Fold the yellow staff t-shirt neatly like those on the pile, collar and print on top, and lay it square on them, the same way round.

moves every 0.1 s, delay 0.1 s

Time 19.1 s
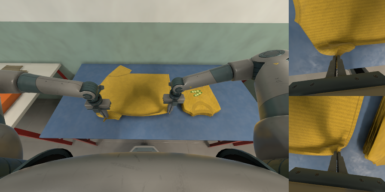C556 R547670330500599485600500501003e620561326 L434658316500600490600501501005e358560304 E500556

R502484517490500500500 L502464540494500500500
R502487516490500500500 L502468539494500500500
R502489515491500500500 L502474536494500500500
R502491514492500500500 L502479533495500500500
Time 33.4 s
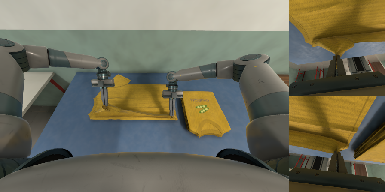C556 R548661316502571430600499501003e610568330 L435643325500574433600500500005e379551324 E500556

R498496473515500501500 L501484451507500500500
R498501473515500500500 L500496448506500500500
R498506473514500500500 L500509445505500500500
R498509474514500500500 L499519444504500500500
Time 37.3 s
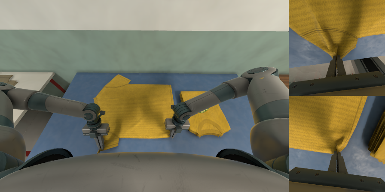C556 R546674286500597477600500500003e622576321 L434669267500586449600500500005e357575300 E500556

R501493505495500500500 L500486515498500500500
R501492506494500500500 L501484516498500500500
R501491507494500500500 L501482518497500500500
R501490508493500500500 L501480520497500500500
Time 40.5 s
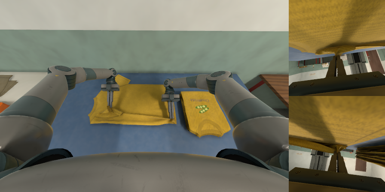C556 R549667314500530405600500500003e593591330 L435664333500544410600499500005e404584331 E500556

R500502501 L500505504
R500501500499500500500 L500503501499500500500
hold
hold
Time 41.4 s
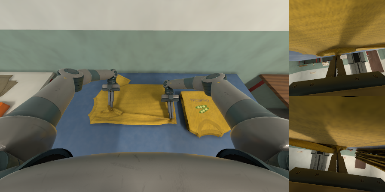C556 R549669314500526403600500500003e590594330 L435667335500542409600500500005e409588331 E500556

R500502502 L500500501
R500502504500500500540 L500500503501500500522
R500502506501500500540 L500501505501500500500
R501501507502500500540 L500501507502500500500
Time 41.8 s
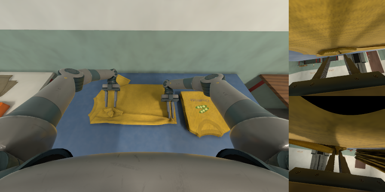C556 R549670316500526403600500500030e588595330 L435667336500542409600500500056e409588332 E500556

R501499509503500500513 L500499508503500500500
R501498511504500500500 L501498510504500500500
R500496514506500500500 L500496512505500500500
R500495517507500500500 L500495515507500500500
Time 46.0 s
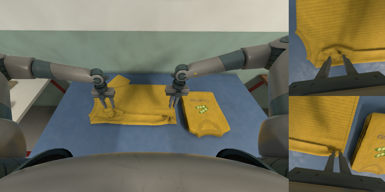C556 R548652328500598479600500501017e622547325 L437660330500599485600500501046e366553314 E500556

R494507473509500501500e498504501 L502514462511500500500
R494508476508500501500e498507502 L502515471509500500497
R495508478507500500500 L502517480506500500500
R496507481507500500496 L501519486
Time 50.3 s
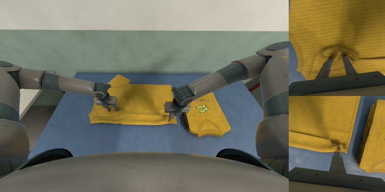C556 R544657312500600500600500500000e620554326 L437677334500600500600500501043e368564314 E500556

L500499508
L500499512
L500499516
L500499518
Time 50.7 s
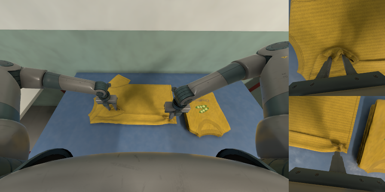C556 R544657312500600500600500500000e620554326 L437677337500600500600500501043e368564315 E500556

L500499520
L500499520
L499499519
L500499516
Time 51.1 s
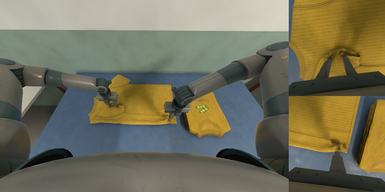C556 R544657312500600500600500500000e620554326 L437677343500600500600500501043e370564316 E500556

L499499513
L500499509500501500500
L500499505
L500499502
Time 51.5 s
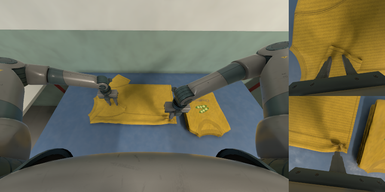C556 R544657312500600500600500500000e620554326 L437677347500600500600500500043e371563317 E500556

hold
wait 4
R500503498
R499506497
R497511497
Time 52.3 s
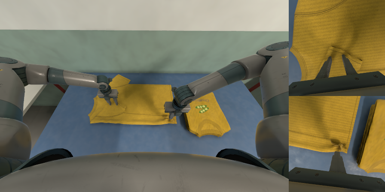C556 R544657312500600500600500500000e620554326 L437677348500600500600500500043e371563318 E500556

R496515497
R496520497
R496524496
R496527497501500500500
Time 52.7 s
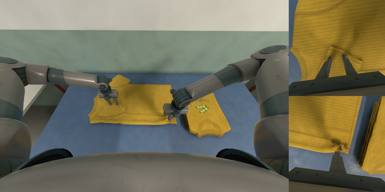C556 R543662311500600499600500500000e618558327 L437677348500600500600500500043e371563318 E500556

R496528497e492520503
R497526499
R498522499
R499517499e499517497
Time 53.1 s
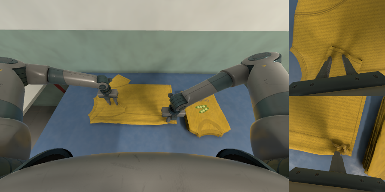C556 R542671310500600500600500500000e615565328 L437677348500600500600500500043e371563318 E500556

R500513499e503516495
R501508501e507514493
R503504503e509511492
R505502506
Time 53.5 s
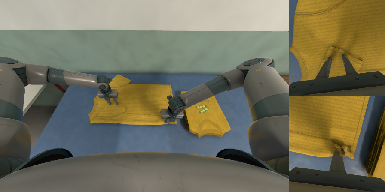C556 R542676310500600500600500500000e616571327 L437677348500600500600500500043e371563318 E500556

R508501508
R510501511
R511501513
R513501514
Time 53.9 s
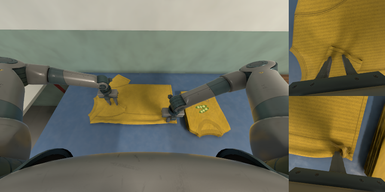C556 R544677313500600500600500500000e619572324 L437677348500600500600500500043e371563318 E500556

R513500514
R512500513
R511500512
R509500509
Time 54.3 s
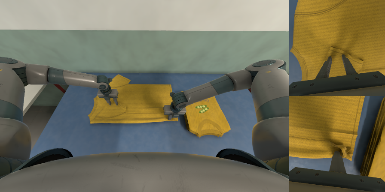C556 R548677318500600500600500500000e622569323 L437677348500600500600500500043e371563318 E500556

R507499507
hold
hold
hold
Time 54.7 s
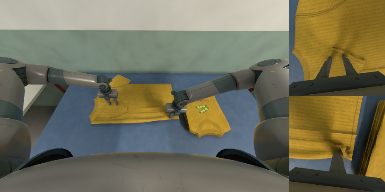C556 R550677321500600500600500500000e624568322 L437677348500600500600500500043e371563318 E500556

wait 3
R499500498
R498500497
R496500494
R495500492
R494500490
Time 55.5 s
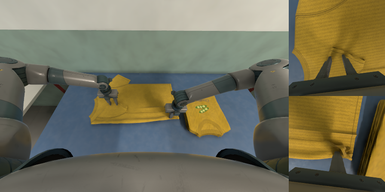C556 R550677320500600500600500500000e623568322 L437677348500600500600500500043e371563318 E500556

R492500489
R491500487
R491500485
R491500484
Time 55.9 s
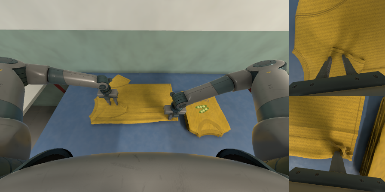C556 R547677317500600500600500500000e622570323 L437677348500600500600500500043e371563318 E500556

R492500485
R493499486e493504504
R494499489e493502504
R495500491
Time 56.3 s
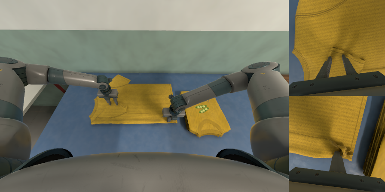C556 R545677312500600500600500500000e620572324 L437677348500600500600500500043e371563318 E500556

R497500493
R498500494
hold
hold
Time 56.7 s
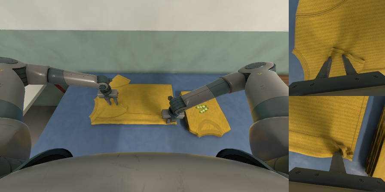C556 R543677310500600500600500500000e618573324 L437677348500600500600500500043e371563318 E500556

hold
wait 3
R500498499
R501496498
R501493497
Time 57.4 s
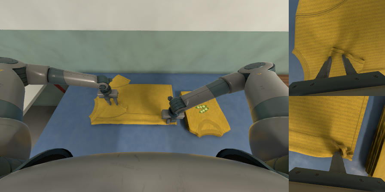C556 R543677310500600500600500500000e618573324 L437677348500600500600500500043e371563318 E500556

R501492496
R502492494
R503494491
R505495488
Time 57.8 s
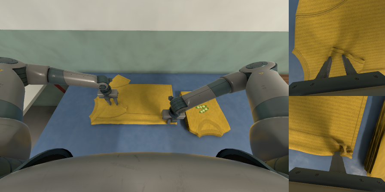C556 R543675309500600500600500500000e619572324 L437677348500600500600500500043e371563318 E500556

R507497487
R508498489
R509499493499500500500
R508500496
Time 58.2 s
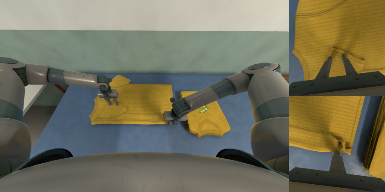C556 R546674305500600500600500500000e621573323 L437677348500600500600500500043e371563318 E500556

R507500499
R505500502
R503499505
R502499508
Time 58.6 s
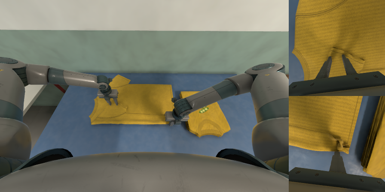C556 R548674305500600499600500500000e623572321 L437677348500600500600500500043e371563318 E500556

R502499511
R504500515
R505500518
R506501520
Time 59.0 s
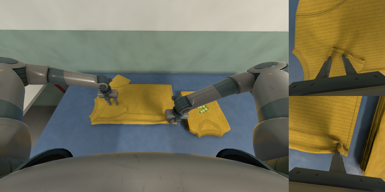C556 R549674309500600499600500500000e624570321 L437677348500600500600500500043e371563318 E500556

R506501520e503489501
R506501518e504491500
R506501515e504492500
R505501511e503496499
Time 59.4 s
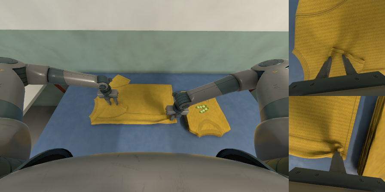C556 R550675316500600499600500500000e625567321 L437677348500600500600500500043e371563318 E500556

R504501508e502496500
R502500505e500497501
Re500498501
hold
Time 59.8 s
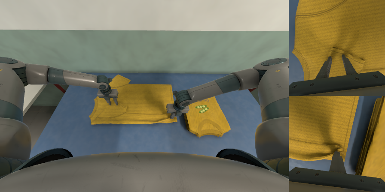C556 R552675319500600499600500500000e625566321 L437677348500600500600500500043e371563318 E500556

hold
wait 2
R500495498501500500510
R500490498501500500508
R500484497
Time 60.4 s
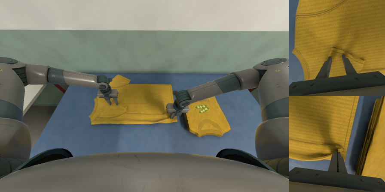C556 R551674319500600500600500500010e625566321 L437677348500600500600500500043e371563317 E500556

R501481498500500500508
R501478498
R501477502499500500512
R501475509497500500500
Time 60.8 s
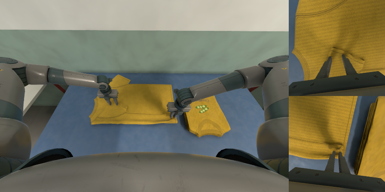C556 R552668318500600500600500500022e627563320 L437677348500600500600500500043e371563318 E500556

R501476517495500500508e499473504
R501479525493500500500
R501485529493500500505
R501490529493500500500
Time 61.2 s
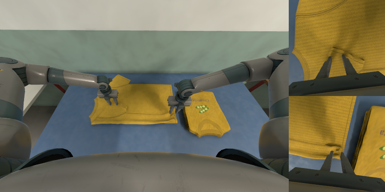C556 R552662324500600494600500500035e627555321 L437677348500600500600500500043e371563318 E500556

R501495526493500500503
R501497522494500500500
R501499518495500500500
R501499514496500500500
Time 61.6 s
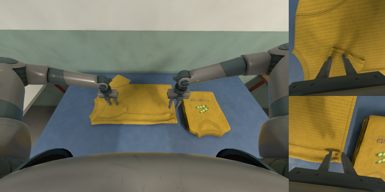C556 R552660333500599486600500500038e625552323 L437677348500600500600500500043e371563317 E500556

R501499511
hold
R501499503499500500500
hold
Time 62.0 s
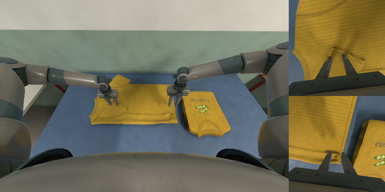C556 R553660336500599483600500500038e623552324 L437677348500600500600500500043e371563317 E500556

hold
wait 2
R500499501501502500500 L500496501
R500499504501504500500 L500492503
R501499507501506499500 L500488505501499500500
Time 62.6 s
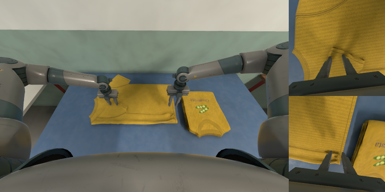C556 R553660337500599483600500500038e623552324 L437677348500600500600500500043e371563317 E500556

R501499509501507499500 L500486506e500489502
R501498510501508499500 L500485507
R501498512501509499500 L500484509501500500500
R502498513501510499500e496497503 L500484511501500500500
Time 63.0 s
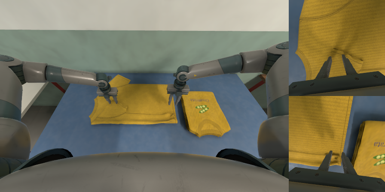C556 R553660340500599484600499493038e623552324 L437673350500600501600500501043e371560318 E500556

R502498515502511499500 L500485513
R502498517502512499500 L500486516502500500500
R502498519502514498500 L499486520503500500500
R502498521502516498500 L499486524504500500500
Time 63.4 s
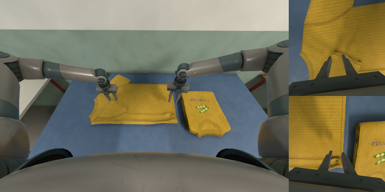C556 R553659345499599485598498481038e623551324 L436668354500600502600500501043e371557318 E500556

R502498523502517498500 L499485527504500500500
R503498525503519498500 L498486531504500500500
R503498527503520498500 L498486535504500500500e511493509
R503499528503521497500 L497486540504500500500
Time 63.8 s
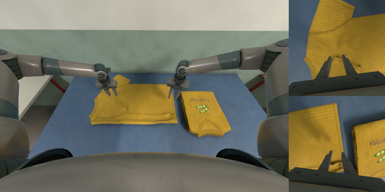C556 R554658352499599488593497463038e621551325 L436664363500600506600500501043e372555319 E500556

R504499529503522497500 L497487543505500500500
R504500530503523497500 L496489545505500500500
R504499531504523497500 L497491546506500500500
R504499531503524498500 L497493546506500500500e518500513
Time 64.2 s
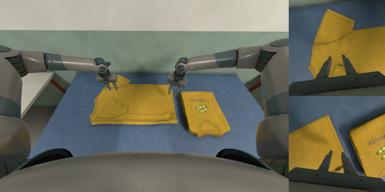C556 R555659362499600491581495441038e619552327 L435661377500599510600500500043e375554322 E500556

R504500531503524498500 L497495545506500500500e518504513
R504502530503524499500e489505507 L497498544505500501500e521505514
R504505529503524499500 L497500542505499501500e521508513
R504505529503523499500 L498502541505500500500
